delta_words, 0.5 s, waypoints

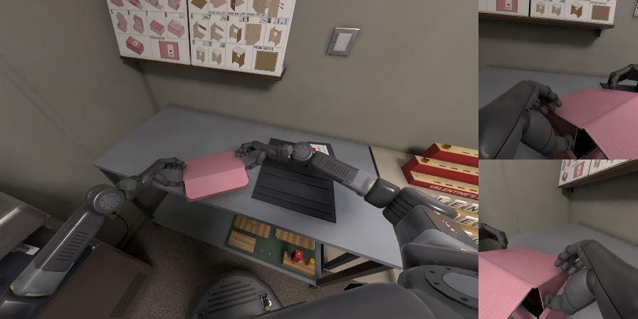R 19 466 428, -74 64 -19, -49 -32 81, 48, tips 13 16 124, 21 79 125, 4 80 125, -12 77 122, -28 77 109. L -206 465 359, 72 65 25, 4 32 -95, 50, tips 15 -14 124, 21 -79 125, 4 -79 125, -13 -80 121, -28 -83 109. Base. Head -12 44. Camera 1381, 1 73 68, 100 -1 0

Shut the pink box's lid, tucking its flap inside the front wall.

R right 30 away 48 tipaway 3 ccw 2 tipright 3 open 22t502488500i500510500m500509500r500513500l500515499 L left 21 up 77 near 17 tipnear 4 ccw 5 tipleft 12 open 10t500505500i500495500m500495500r500495500l500496500 B500500500
